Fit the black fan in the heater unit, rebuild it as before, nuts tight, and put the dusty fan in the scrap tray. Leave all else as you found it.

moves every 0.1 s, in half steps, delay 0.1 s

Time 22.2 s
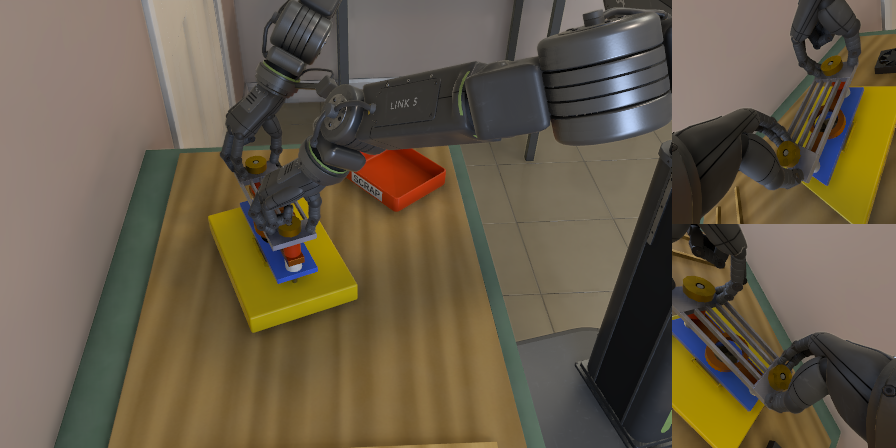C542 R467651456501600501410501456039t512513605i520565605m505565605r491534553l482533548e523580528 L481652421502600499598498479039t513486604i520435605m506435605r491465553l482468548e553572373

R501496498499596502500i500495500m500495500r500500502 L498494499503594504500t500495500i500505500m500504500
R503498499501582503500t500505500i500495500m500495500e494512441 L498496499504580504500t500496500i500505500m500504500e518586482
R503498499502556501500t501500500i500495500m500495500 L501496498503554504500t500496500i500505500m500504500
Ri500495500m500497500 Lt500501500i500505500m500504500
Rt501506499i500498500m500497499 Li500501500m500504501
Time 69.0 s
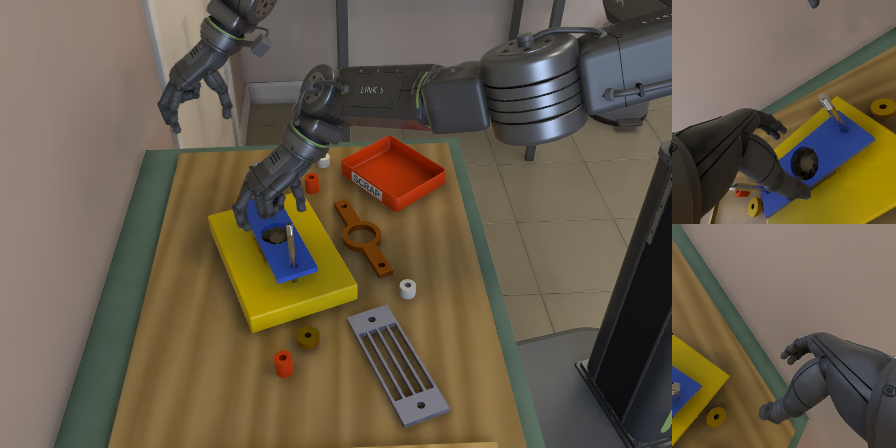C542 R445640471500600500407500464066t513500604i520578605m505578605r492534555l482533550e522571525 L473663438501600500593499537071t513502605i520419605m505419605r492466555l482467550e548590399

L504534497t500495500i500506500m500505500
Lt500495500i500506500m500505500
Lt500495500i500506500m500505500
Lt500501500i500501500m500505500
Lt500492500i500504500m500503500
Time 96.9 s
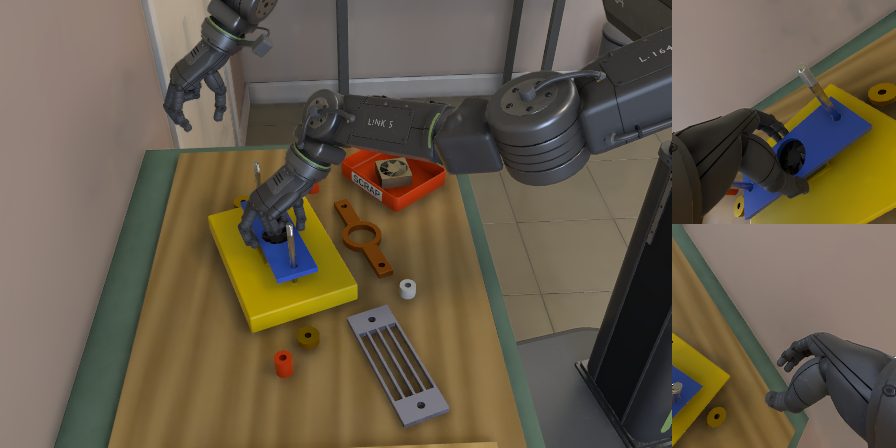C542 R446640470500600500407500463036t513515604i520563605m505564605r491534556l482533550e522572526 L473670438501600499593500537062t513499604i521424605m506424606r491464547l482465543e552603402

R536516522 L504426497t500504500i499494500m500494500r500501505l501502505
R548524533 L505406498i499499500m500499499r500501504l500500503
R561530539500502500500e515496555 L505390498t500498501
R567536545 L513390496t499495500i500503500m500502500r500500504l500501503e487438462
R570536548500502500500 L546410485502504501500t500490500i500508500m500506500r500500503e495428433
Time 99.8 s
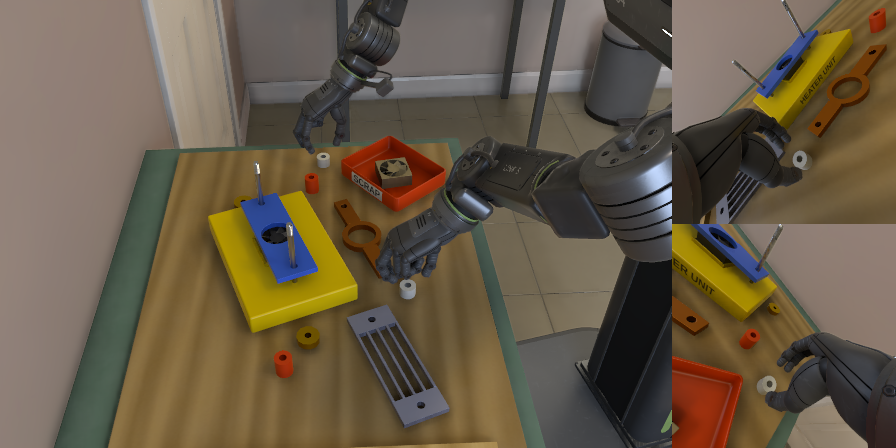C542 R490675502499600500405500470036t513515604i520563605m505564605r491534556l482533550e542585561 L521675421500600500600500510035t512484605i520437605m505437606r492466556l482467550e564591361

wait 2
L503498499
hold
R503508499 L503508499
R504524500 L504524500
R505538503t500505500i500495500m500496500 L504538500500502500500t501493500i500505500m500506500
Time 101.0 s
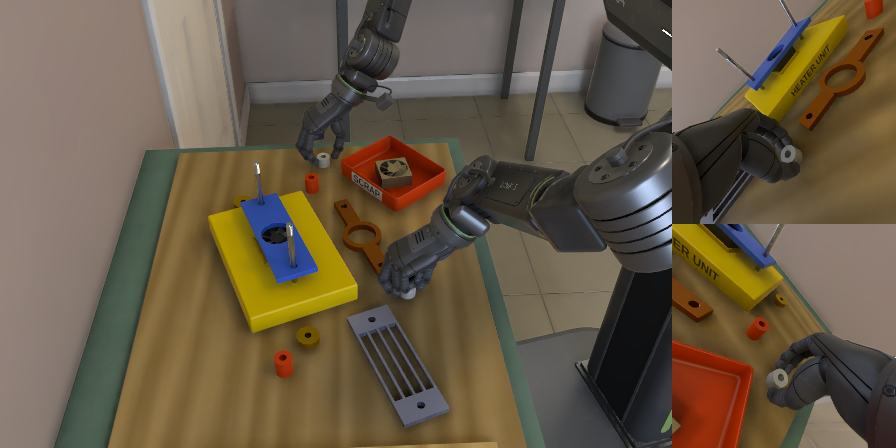C542 R490682502500600500405500470025t513521604i520558605m505559605r491534556l482533550e541590559 L521682421500600500600500509021t513477605i520443605m505444606r492466556l482467550e565596363

Rt500504500i500495500m500496500 Lt500498499i500501500m500502499
Rt500499500i500499500m500496500 Lt500493497i500502499m500503498r500500499
Rm500496500 Lt501488496i499504498m500505497r500500498l500500498
Rm500495500 Lt501485495i499505498m499506497r500500497
Rt500506499i499496499m500500499r500500499l501500499 Lt501487497i499506499l501500498
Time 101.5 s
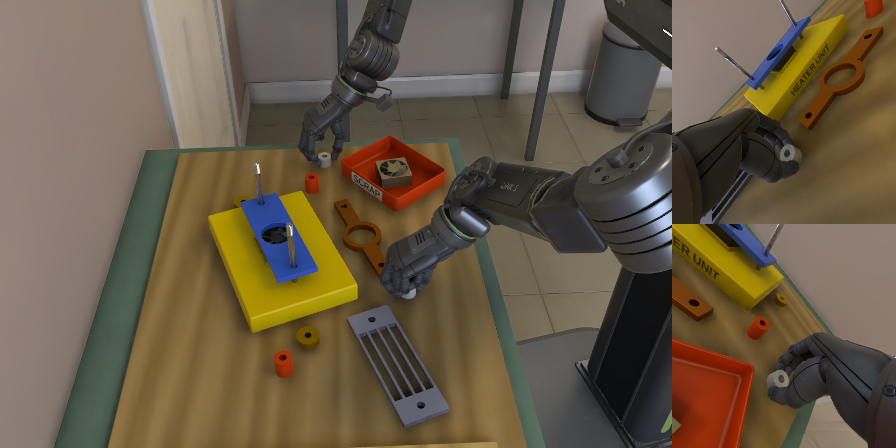C542 R490682502500600500405500470020t513521605i520554606m505554605r491534556l482533550e541590559 L521682421500600500600500509017t513475604i520445605m506446605r492466555l482467549e565596363

Rt501512498i499494499m500499499r500500497l501500498 Lr500500498l501499498
R503496499t500509498i500496499m500501499 L503496499m500506498r500500498
R503482499m500498499l500500498 L501486498i499506498r500500498l500500498
R501462498t501507498i499495498m500497499r500500498l500500498 L501470498e496480496
R500432500500498500500t501508498i499494498r500500498 L503444499t501488496r500500498l500500498e495462488
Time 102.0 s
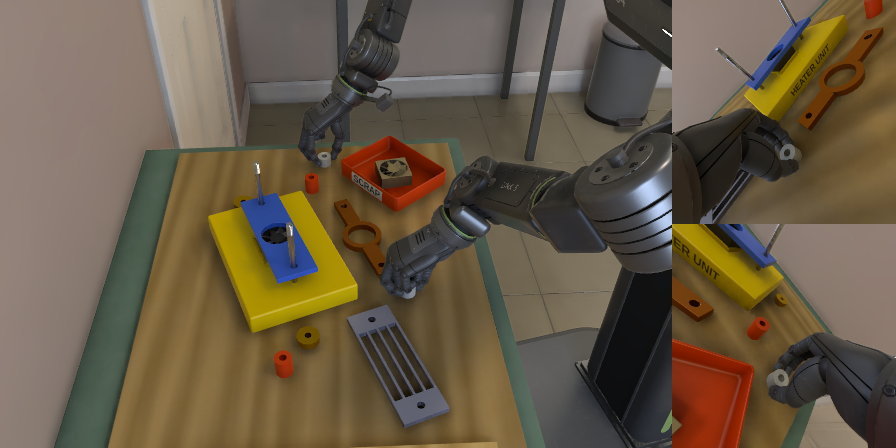C542 R490682502500600500405500470017t512524604i520553606m505554605r492534553l482533548e541590559 L521682421500600500600500509016t513474605i520445605m505446605r492466551l483466546e565596363

R501404498500494500500r500500498l501500498e509442527 L503418499e495446484
R502382496500490500500r500500498l501501498e514430529 L503398499500498500500r499500498l500500498e497436479
R500370491500486500500t502510498i499494499m499496499r500500498e515428528 L497384501e499428479
R493368474500484500500t502511497i499493498r500500498l500500498 L487378498500498500500e499424484
R480374454500482500500t502512497r500500498l500500498 L474380498500498500500r500499499l500499499e496420489
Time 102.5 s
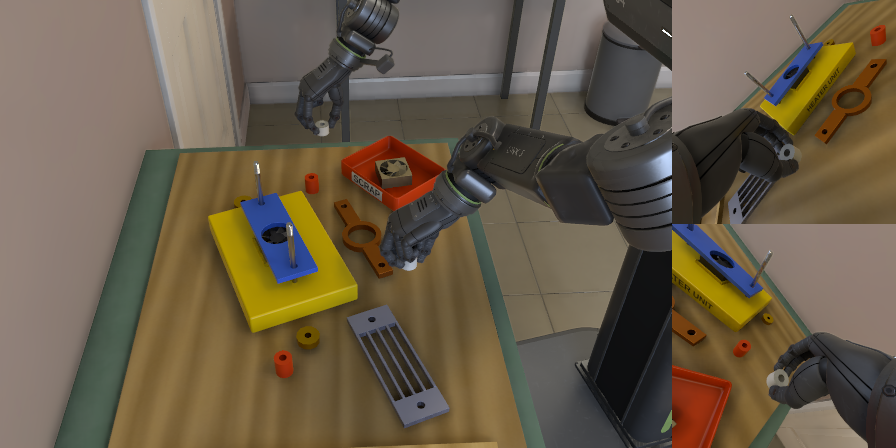C542 R490662501500600500406500466017t512524604i520553605m505553605r492534550l483534545e544578565 L521665421500600500600500510016t513474604i520445605m505446605r492467549l482466544e564585359

R469394428500480500500m500496498r500501498 L450392497500498500500
R458416405500480500500i498492498l500501499 L428406497
R448444389500482500500r500501499e433466415 L405428497500498500500
R444468380500482500500e426474394 L392448497500498500500
R442484375500484500500 L384470496500496500500r500499499
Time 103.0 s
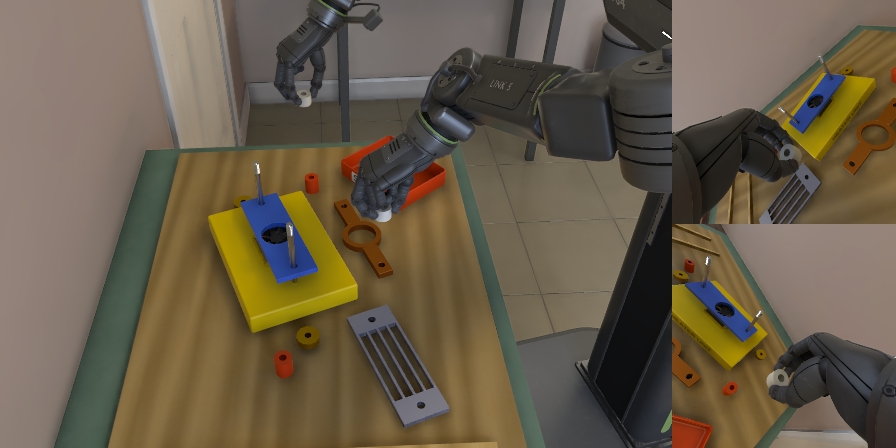C542 R482641487500600500412500453016t512524604i520553606m505553604r492535548l482534543e538569558 L509643421500600500599500511016t513474604i520445605m505446605r492466548l482465543e562571359

R444494374500484500500 L381484497
R448502380499486502500i499492497m500497499r500501499l500501499 L390500497
R454508395499488502500 L405510497
R467522423 L436524497
R482534455499496502500 L465532498e483524530
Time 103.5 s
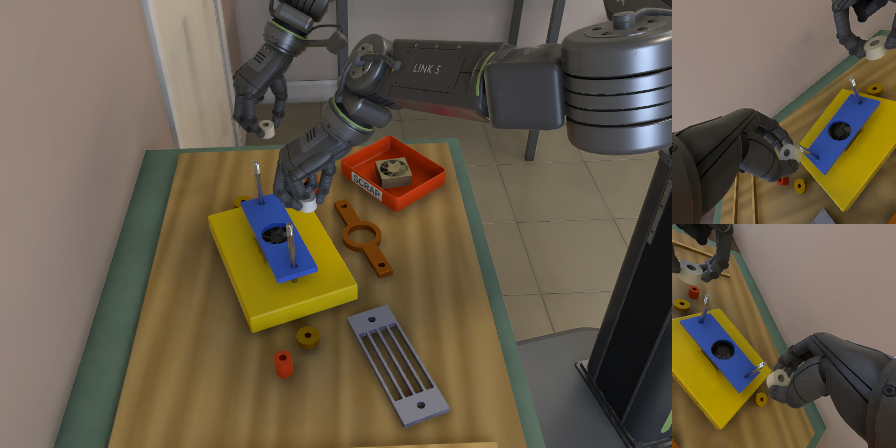C542 R469640462501600501418501443016t512524604i520552606m505553605r492536547l482535543e524567535 L485640421501600500599499513016t513474604i520445605m505446605r492465547l482465543e555571369

R495530479e492520467 L487528500
hold
hold
hold
R503500499
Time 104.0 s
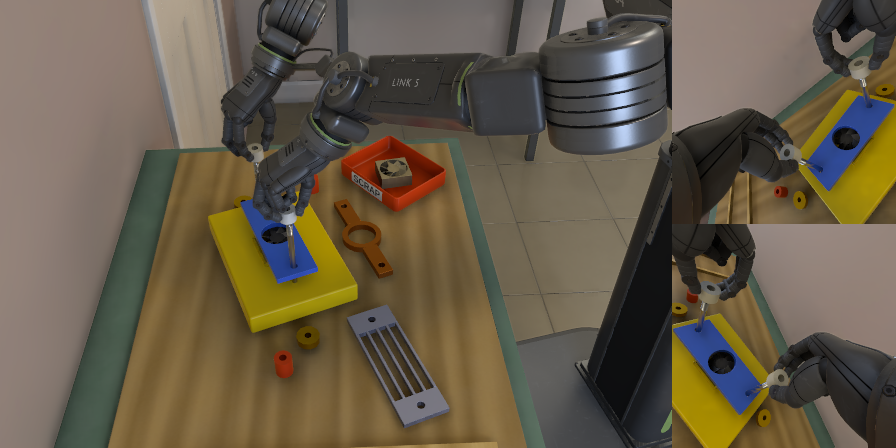C542 R466645456500600500419500442016t512524604i520552605m505553605r492536547l482535542e522570528 L480645421500600500599500513016t513474604i520445605m505446605r492465547l482465543e553573373

hold
R503502499 L503502499
R503508499 L504506497
R502512501 L504512497
R500516500 L504516497
R502514501 L505516498
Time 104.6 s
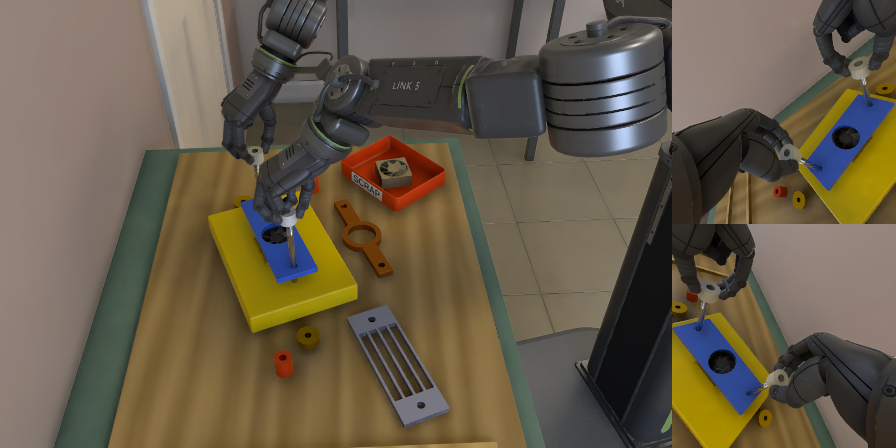C542 R466646456500600500419500442016t512524604i520552605m505553605r492536547l482535542e522571528 L480646421500600500599500513016t513474604i520445605m505446605r492465547l482465543e553574373

R503510499
hold
hold
hold
R504518500 L502518501
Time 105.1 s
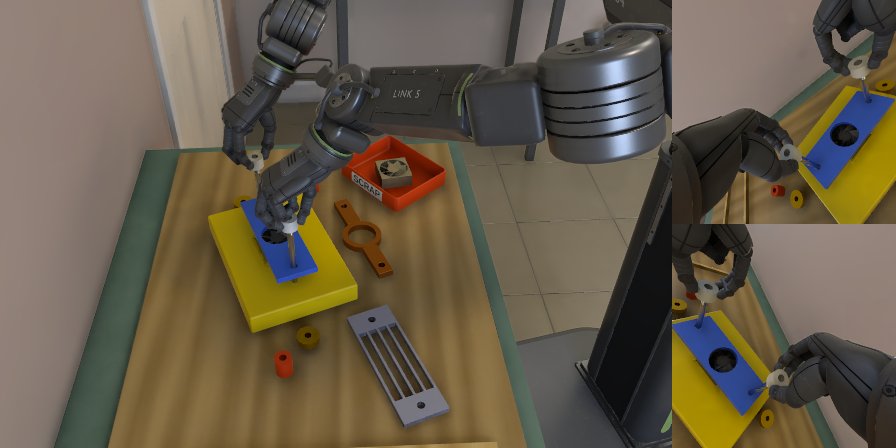C542 R466648456500600500419500442016t512524604i520552605m505553605r492536547l482535542e522573527 L481648421500600500599500513016t513474604i520445605m505446605r492465547l482465543e553575373

R504536500 L502536501
R502554501 L502556501
R502562501 L503562499
R503564499 L503564499
R504562500e501538476 L504560500e494536521
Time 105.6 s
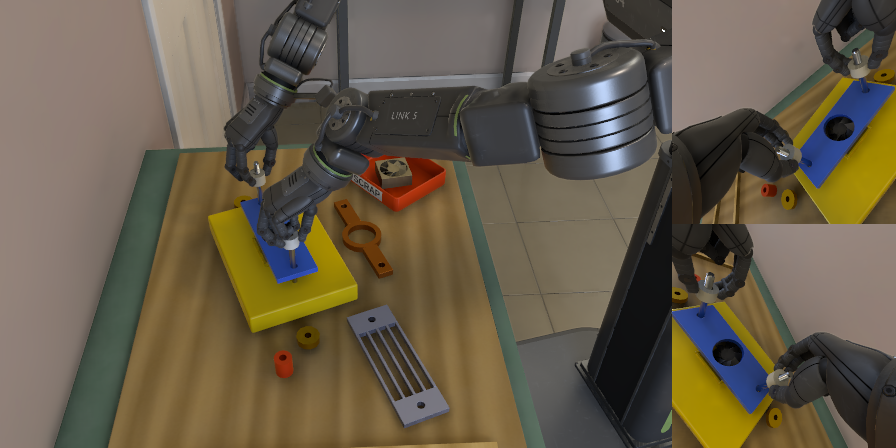C542 R466658456500600500419500442016t512524604i520552605m505553605r492536547l482535542e522577525 L480658421500600500599500513016t513474604i520445605m505446605r492465547l482465543e553581375

R504550500 L502550501
R504538500 L503538499
L503520499
R504508500t502509498i499494498m500498499 Lt501491498i499505499m500504499r500499500
R504502500500498500500t501503500i499498500m500499500 L504500502500498500500t500497500i500502500m500501500
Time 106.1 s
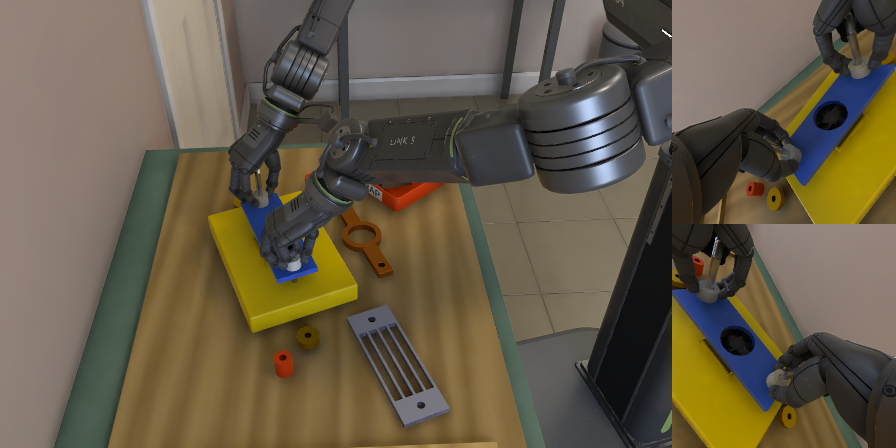C542 R466667456500600500419500442016t512524604i520552605m505553605r492536547l482535542e522584522 L480667421500600500599500513016t512474604i520445605m505446605r492465547l482465543e553586377

Rt500499500i500501500m500501500 Lt500501500i500499500m500499500r500501500
R503498499t500499500i500501500 L502498501t500501500i500499500r500501500
Rt500498500i500502500m500502500 L503498499500498500500t500502500i500498500m500498500
Rt500498500i500502500m500503500 Lt500502500i500497500m500498500
Rt500494500i500507500m500506500r500499501l500499501 Lt500506500i500494500m500494500r500500501l500500501
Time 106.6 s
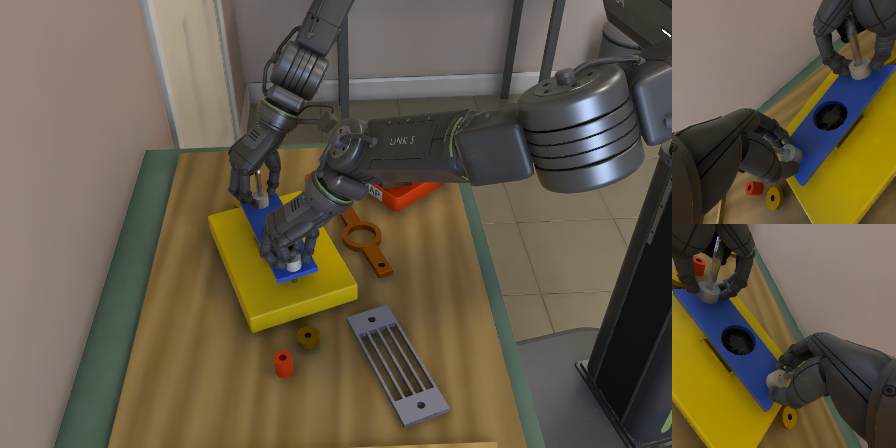C542 R466667456500600500419500441021t512521605i520555606m505555605r492536547l482535542e522584522 L480667421500600500599500514020t512477605i520443605m505444606r492465547l482465543e553587378

Rt500494500i500508500m500507501r500498503l501498502 L503498499t500508500i500494500m500493500l501502502
Rt500496500r500499505l500499503 Li500497500r500501505l500501504
Rm500504501r500499504l501498504 Li500499500r500501504l500501503
Rm500502500l500499505
R504494502r500500502 L503496499r500500502l500500501
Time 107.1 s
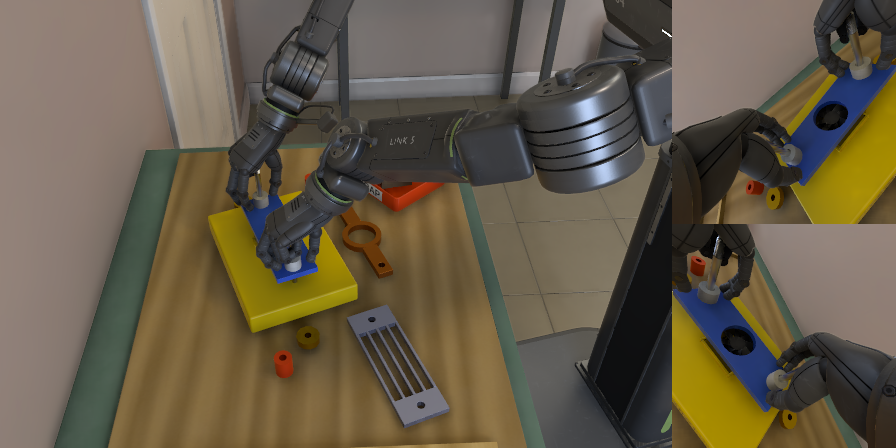C542 R466667456500600500419500441034t512516605i520563606m505562606r492534552l482533546e522584522 L480667421500600500599500514035t512484605i520437605m505437606r492466552l482467546e553587378

R504476502r500500502 L503478499l500500501
R504452502l500500501 L503452499r500500502l500500501
R504424500r500500502l500500501 L503422499l500500501
R507402499e498440521 L506404501r500500502l501500503e501444480
R520394505e502432532 L519394507e505434476
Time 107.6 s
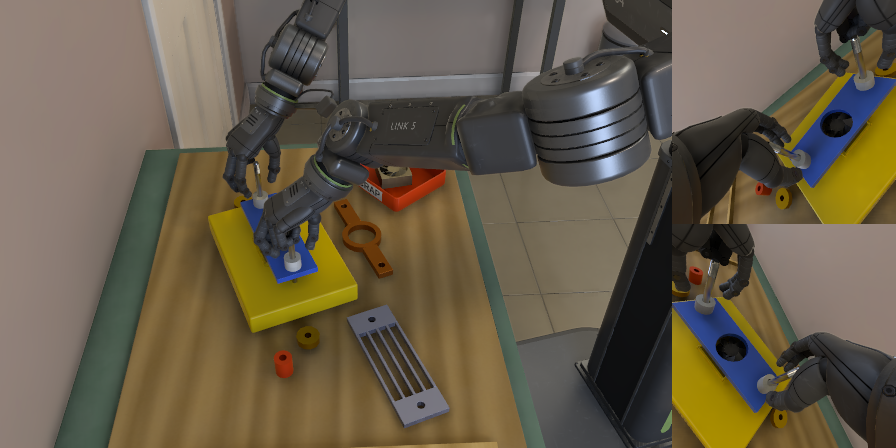C542 R466658456500600500419500441034t512516605i520563606m505563606r492534554l482533550e522580524 L480658421500600500599500514035t512485605i520437605m505437606r492466554l482467548e553583376

R539398515t500499500i500501500m500501500 L539400515t500501500i500498500m500499500l500500501e509436473
R574432530 L572432529l500500501e514454471
R604470543r500500501 L602472542e512476475
R620512551 L618512550500502500500
R621542549 L618542550
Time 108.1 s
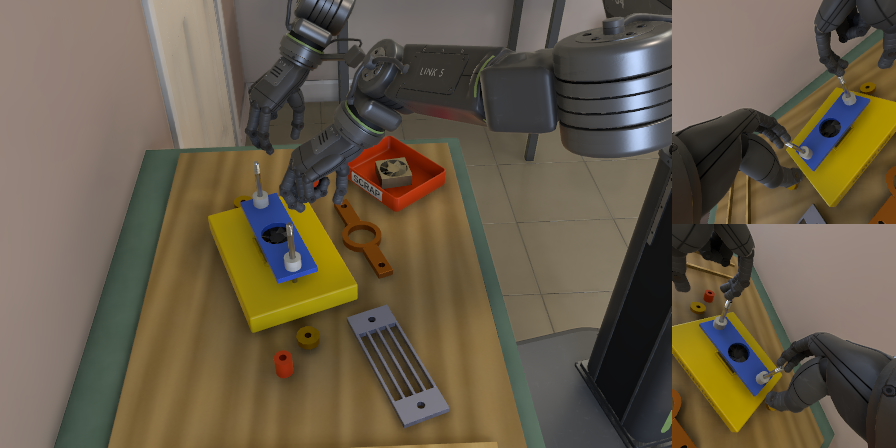C542 R478643461499600500419500441036t512515605i520564606m505564606r492534555l482533550e525569536 L493643426500600500599500514037t512485605i520436605m505436606r492466555l482467550e555572370

R604574543 L602574542
R584598533e517564529 L581600534e496566516
R558616522501502498500e510572507 L555616523e497576523
R537620512e505574489 L534620512e498576526
R520606505e502568483 L519604507e504570524
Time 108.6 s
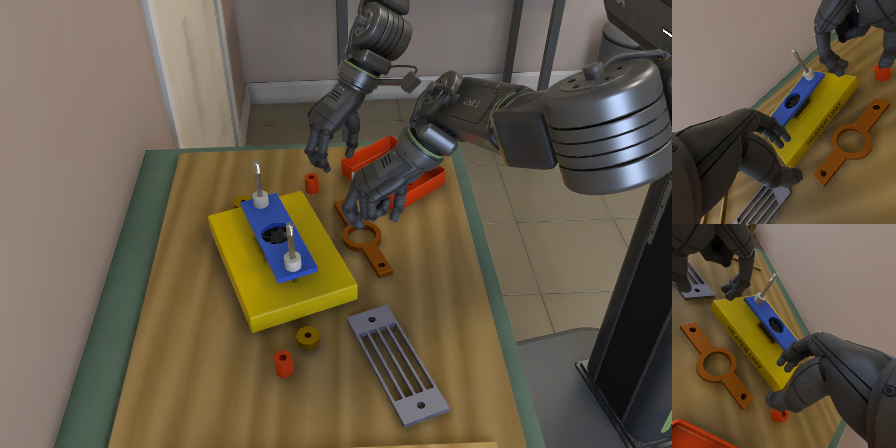C542 R497661468500600500419500442036t512515605i520564606m505564606r492534556l482533550e530579547 L511661433500600500599500513037t512486605i520435605m505436606r492466555l482467550e555582371

R510582503e502552483 L510582503e504552520
R506548501e502532487 L506548501
R504522500e501516494
Re498504495
hold
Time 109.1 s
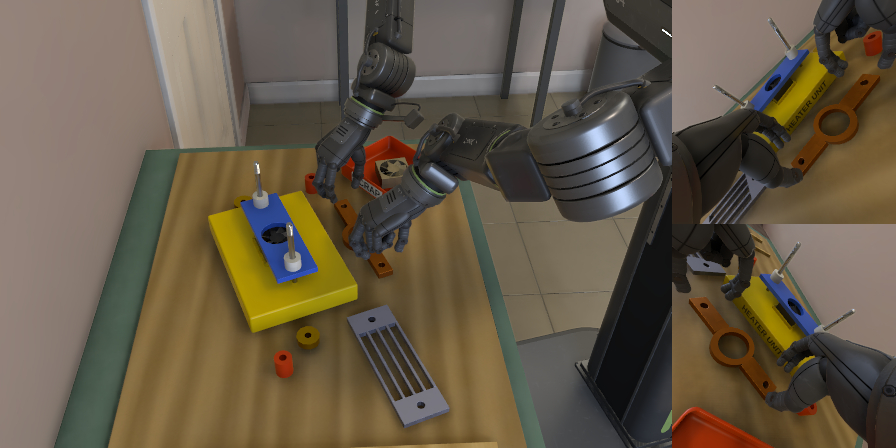C542 R498675469500600500419500442036t512515605i520564606m505564606r492534556l482533550e531589544 L512675434500600500599500513037t512486605i520435605m505436606r492466555l482467550e556592374

hold
hold
R503518499 L501518498500502500500
R505538498499502502500t500503500i500496500m500497500 L502538496t501496500i500503500m500504500
R505548498t500506500i500494500m500494500 L504550497t501493500i500505500m500506500
R503544499i500494500 L503546499i500505500
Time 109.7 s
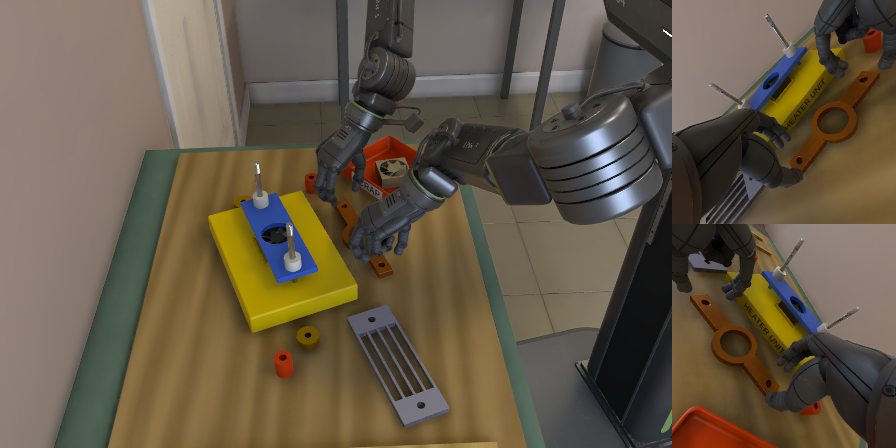C542 R498677469500600500419500442035t512515605i520563606m505564606r492534556l482533550e531591543 L512677433500600500599500513036t512485605i520436605m505437606r492466555l482467550e556594375

R503528499500500500500t500505500i500493500m500494500 L503530499t500494500i500505500m500506500
R503514499t500505500i500498500m500494500 Lt500495500i500505500m500506500
Rt501500500m500494500 Lt500495500i500505500m500506500
Rm500494500 Lt500500499i500501500m500506500
Rt500502499i500497499m500499499 Lt500495498i499503499m500503498l500500499
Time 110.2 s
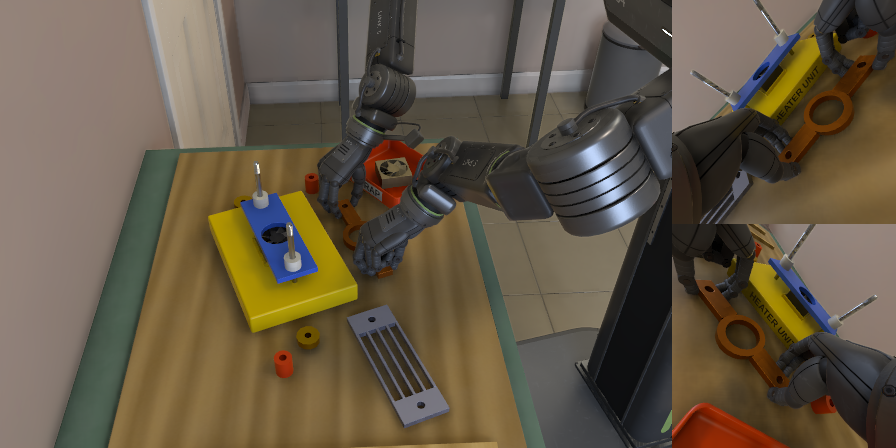C542 R499683468500600500418500442023t512521605i520558606m505554606r492534556l482533550e531595542 L512683433500600500599500512022t513478605i520442606m505445606r492466555l482467550e557598376

Rt500509498i499494499m500498499r500500499 Lt500489497i499506499m500505498r500500499l500500498
Rt500515496i499492498m500496498r500500497l501500498 Lt501482495i499508498m500506497r500500497
Rt501518495i499491498m500494497 Lt501482495l501500498
Rm500493497 Lm500507497l501500498
Rr500500498l501500498 Lr500500498
R504492502r500500498 L502492501i499508498r500500498l500500498
R504476502r500500498l500500498 L502476501e496482496
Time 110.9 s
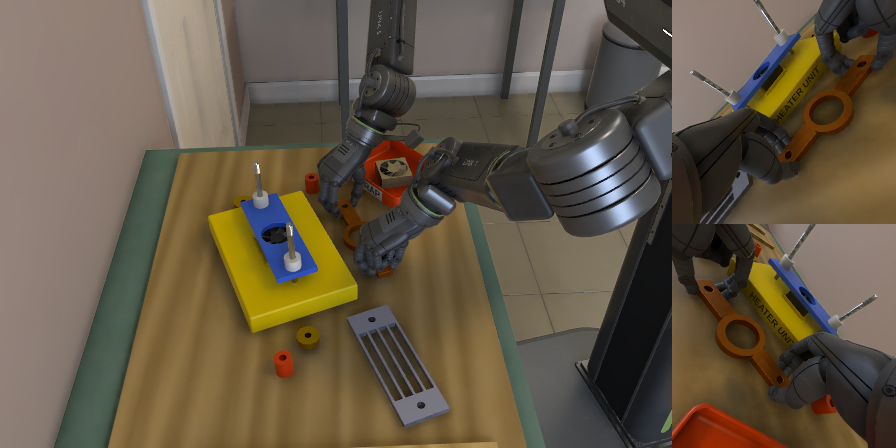C542 R498683468500600500418500443020t513522604i520557606m505553605r492534553l483533548e531595542 L512683433500600500599500512020t513477604i520443605m506447605r492466552l483467547e557598376

R502450501 L502448501m499507497r500500498l500500498e492464489
R503420499t500515496r499500498l500500498 L504420500e492446480
R501394498 L503396499r500500498l500500498e492432476
R499380497e494420521 L501380498e494422472
R492374494r500501498l500501499e494418517 L492374494e497418474
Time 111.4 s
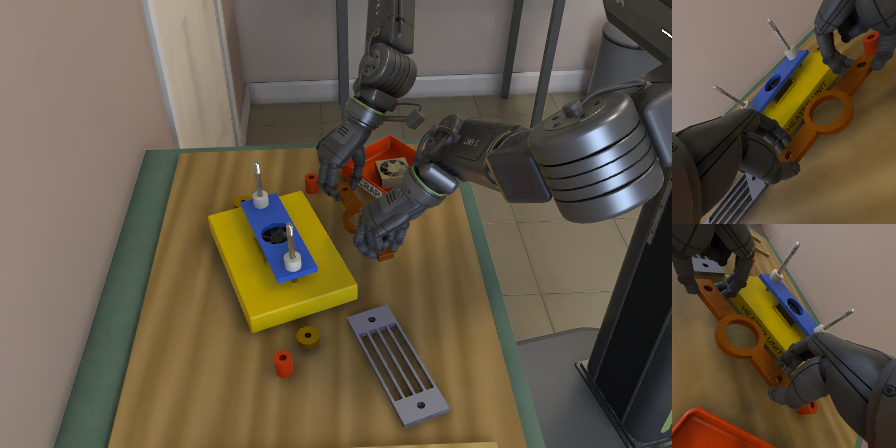C542 R498672469500600500418500443020t513522604i521556606m505553605r492534550l482533545e531588545 L512672433500600500599500512020t513477604i520443605m505447605r492466549l482467545e556590373

R479376489e494420508 L479374489500500500500r499499499l500499499e502418474
R456384480500498500500e489422490 L456384480e504426479
R434400471 L436400472e502434487
R414422462r500501499l500501499 L414422462e501452494
R400446455e482468460 L399444456t500484495r500499499l500499499e497468505
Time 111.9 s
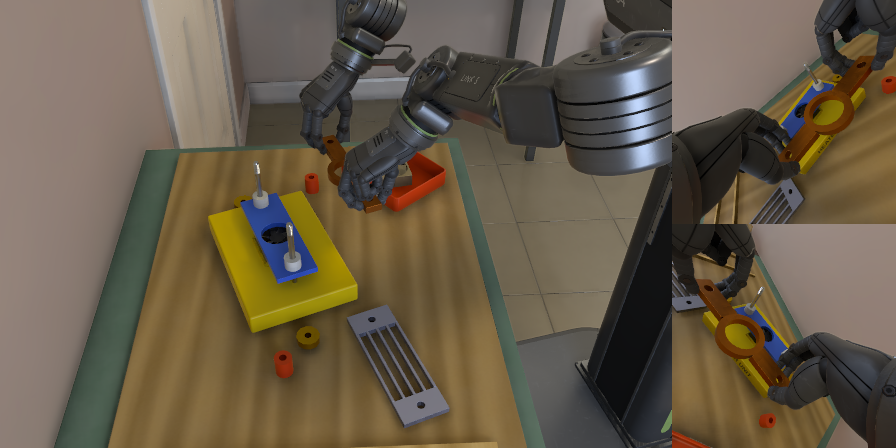C542 R492648466500600500418500442020t513522604i521556606m506553605r492534548l482534544e529572546 L506648431500600500599500513020t514477604i520443605m505447605r491466548l482466543e556574368

R394468454e472482426 L394468454e491486513
R395490455e473500420 L397490455e486502520
R414508462e478508424 L416510463e488518525
R444526474e484522443 L444526474e486526524
R473530487 L473532487
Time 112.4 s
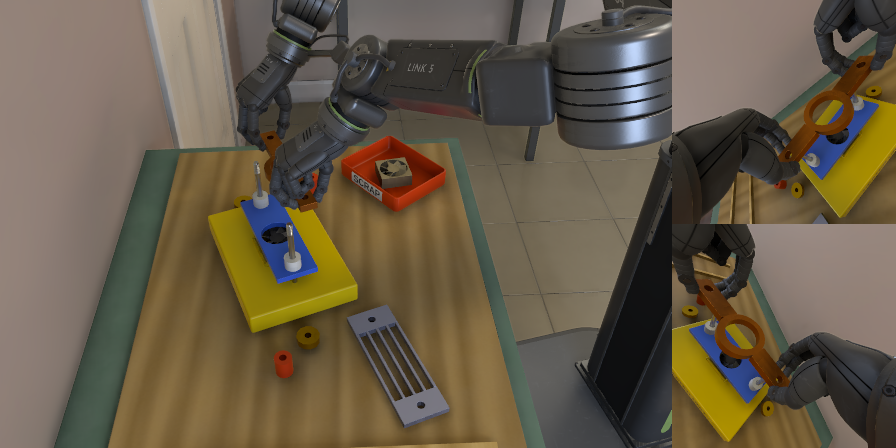C542 R470642458501600500419501442020t513522604i521556606m506553605r492535547l482535543e523568532 L484641422501600500599499513020t513477604i520443606m505447605r492465547l482465543e554571371

R493522496
hold
Lt499484496r500499500
hold
R503500499 L503500499
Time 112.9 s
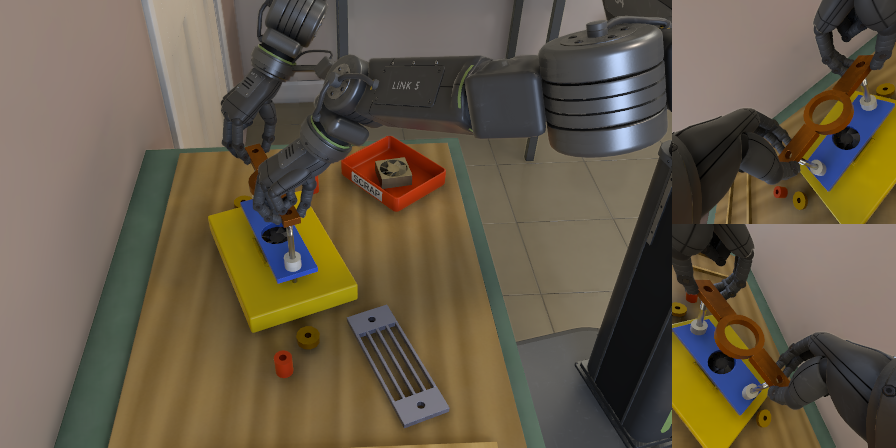C542 R466645456500600500418500442020t513522604i521556606m506553605r492535547l482535543e522570528 L480646421500600500599500513020t513477604i520443606m505447605r492465547l482465543e553574373

R503500499
hold
R504500500
hold
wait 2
R504504500 L503504499
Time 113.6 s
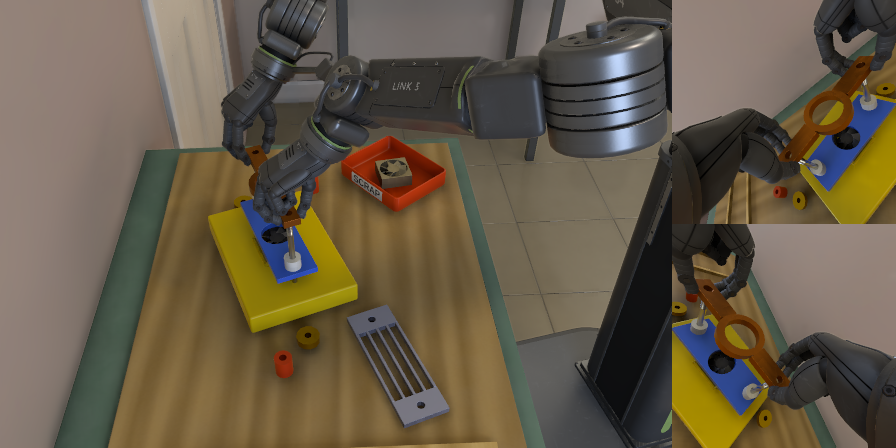C542 R466646456500600500419500442020t513522604i521556606m506553605r492535547l482535543e522571528 L480646421500600500599500513020t513477605i520443606m505447605r492464547l482465542e553574373

R503510499 L504510500
R503514499 L504516500
R503514499 L504516500
R504510502 L502512501
hold
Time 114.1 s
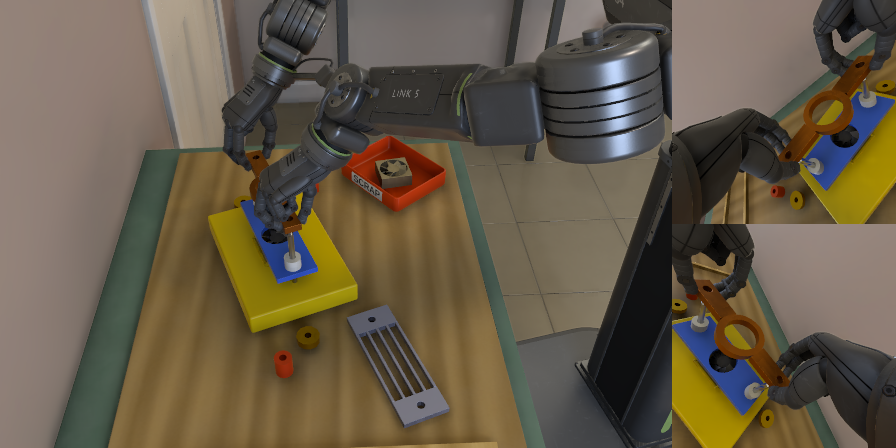C542 R466649456500600500419500442020t513522604i521556606m506553605r492535547l482535543e522572527 L480649421500600500599500513020t513477605i520443606m505447605r492464547l482465542e553576373

hold
hold
Rt499515496r500501499
hold
Lt498484495
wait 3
R504500497 L505502498
R504508497 L505508498
R504524497 L505524498
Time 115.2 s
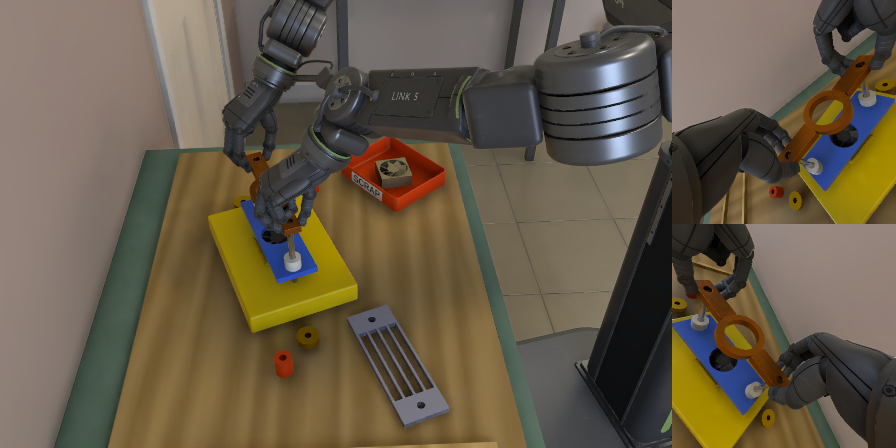C542 R466649456500600500418500442020t513522604i521556606m506553605r492536547l482535543e522573527 L480650421500600500599500513020t513477605i520443606m505447605r492464547l482465542e553576373

R503540499 L503540499
R503554499 L503554499
R504560502 L503558499e496536518
R504550500 L503550499e496530518
R504536500 L504538500e497522514
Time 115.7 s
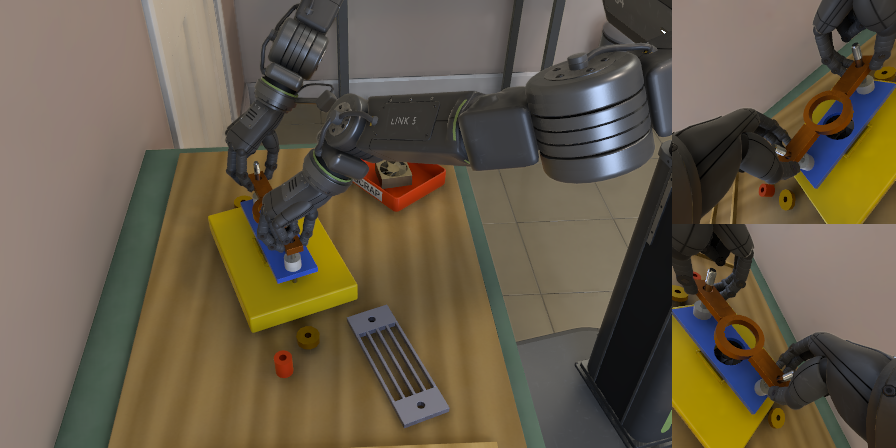C542 R466659456500600500418500442020t513522604i521556606m506553605r492536547l482535543e522578525 L480659421500600500599500513020t513477605i520443606m505447605r492464547l482465542e553582375

R504520500 L504520500
hold
hold
hold
R504498500500498500500t499512497i499493498m500495498 L503498499500498500500t498488496i500506498m500505498
Rt500504499i500498499m500498499 Lt499496499i500502499m500502499
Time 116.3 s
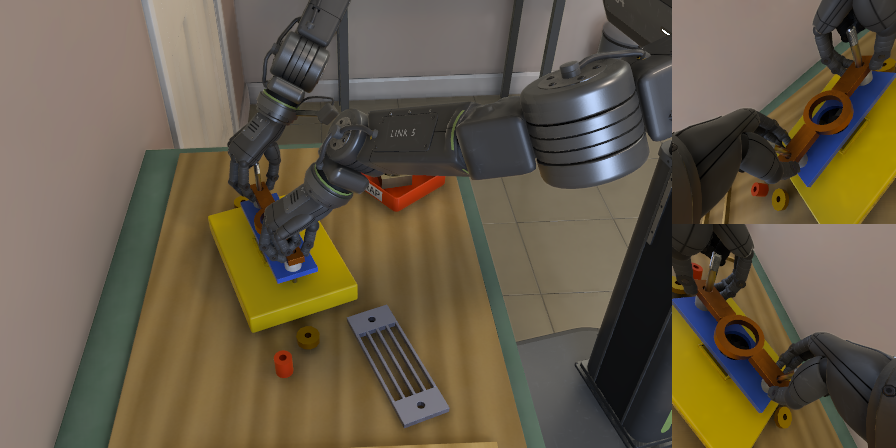C542 R466663456500600500418500442020t513522604i521556606m506553605r492536547l482535543e522582524 L480663421500600500599500513020t513477605i520443606m505447605r492464547l482465542e553584377

Rt500499500i500501500m500501500 L503498499500498500500t500501500i500499500m500499500
R503494499500498500500t500499500i500501500m500501500 L503494499t500501500i500499500m500499500
R504478500t500498500i500502500m500502500 L504478500t500502500i500498500m500498500
R504456500t500498500i500502500m500502500 L504456500t500502500i500498500m500498500
R504428500t500495500i500505500m500507500r500499501l500500501e498454513 L503428499t500505500i500495500m500493500r500501501l500500501
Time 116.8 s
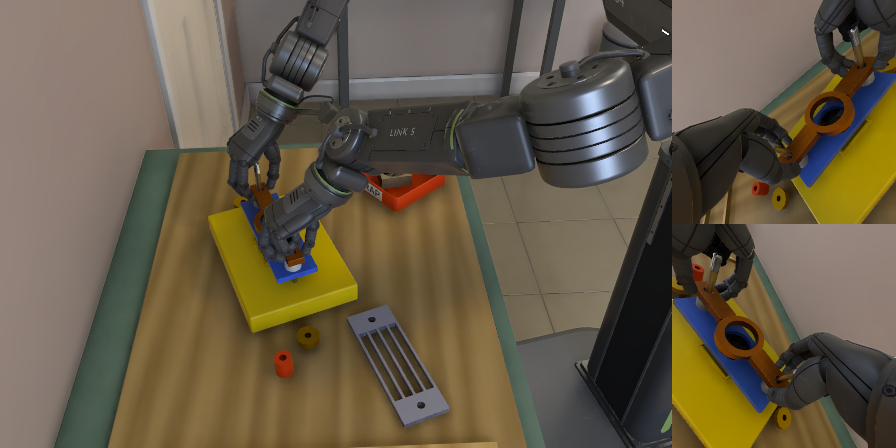C542 R466662456500600500419500441024t513520605i521558606m506555605r492536547l482535543e522581524 L480662421500600500599500514024t513479605i520441605m505445606r492464547l482465542e553584376

R504410504t500498500i500502500m500504500l500499503e498444517 L502410496t500502500i500498500m500496500
R518408522500504500500t500497500i499504500m500507500r500498505 L500406473t500504500i500496500m500494500r500502505l500501503
R533418546500508500500r500499504l501499505 L501420445i500499500r500501504l501502505
R552450575500514500500i499502500 L497452411500502500500e530468448
R564486592500518500500r500500502l500500502 L496486391r500499503l500500502e531486451
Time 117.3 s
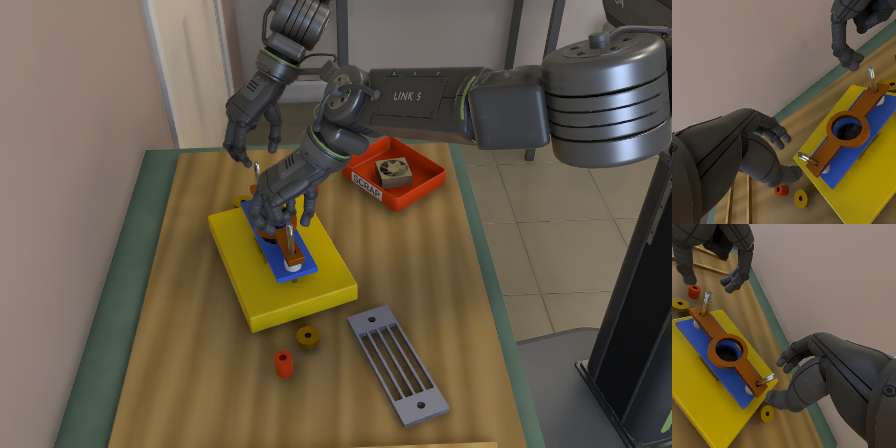C542 R468646459500600500418499442034t513516604i520563606m506563605r492534551l482534546e523570531 L480646417500600500599500514034t513484605i520437605m505438606r492466551l482466545e555575370

R569524599501522498500r500500502l500500501 L496524382500504500500r500499503l500500501e531508455
R565552595501524498500l500500501 L494550386l500500501e526526466
R556582581501524498500r500500502 L496580404500504500500r500500502e515546483
R542600563501524498500 L497600425500504500500l500500501e507558499
R530612542501524498500r500500502 L500612451r500501501l500500501e496568516
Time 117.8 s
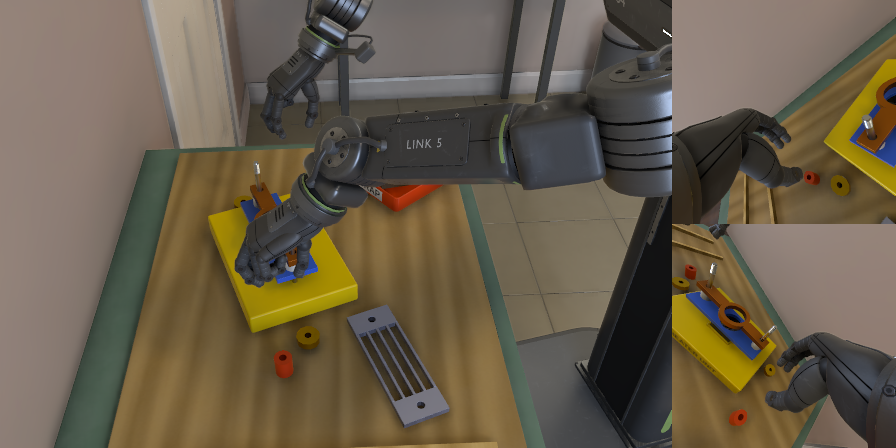C542 R481650478500600500410499456036t513516604i520564606m506564605r492534553l482533549e531573550 L478651394500600500599500512036t513485605i520437605m505437606r492465554l482467548e561576361

R519614525500522500500l500499501 L501612471499502502500
R511598510500516500500 L504596488499502502500
R505574503500512500500 L504574497
R504544500 L504544500
L504520502
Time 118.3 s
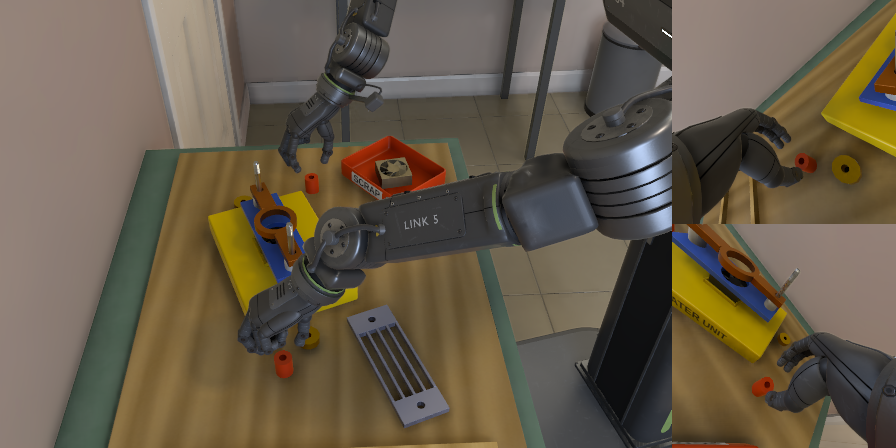C542 R485672483501600500405500469036t513516604i520564606m506564605r492534555l482532550e532586549 L477672388500600500600500510036t513485605i520437605m505437606r492466555l482467549e561589365

hold
hold
R502498501
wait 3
R500498500
hold
hold
